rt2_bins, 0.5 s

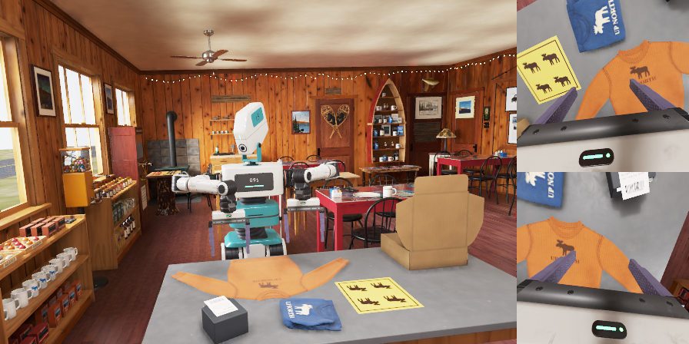R 573 -155 178, 5 0 -100, 0 -100 0, 128. L 587 150 210, 9 1 -100, -23 -97 -3, 128. Base. Camera 1890 -195 672, -98 12 -13, 13 99 -4

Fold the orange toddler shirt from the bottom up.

0 128 128 128 128 128 128 0 119 125 106 125 135 168 0 128 128 128
